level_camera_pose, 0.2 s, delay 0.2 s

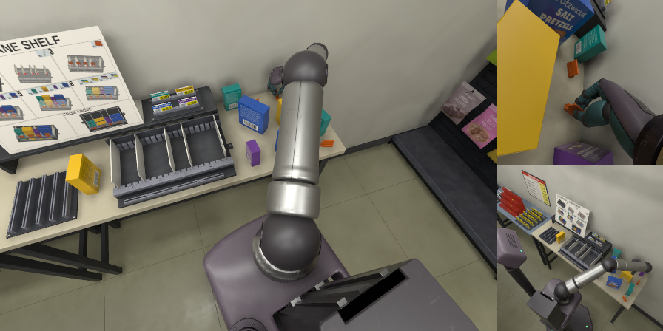R 123 692 780, 2 96 26, -100 0 7, 0, tips 15 39 124, 24 53 126, 6 54 125, -9 40 59, -21 40 54. Base. Camera 694, 0 86 51, 100 0 0
R531673445502596526400500507000t500500500i500500500m500500500r500500500l500500500 B500500500

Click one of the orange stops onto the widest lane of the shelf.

R530651444502596526400500507000t501510497i499494498m499495498r499502497l500502497
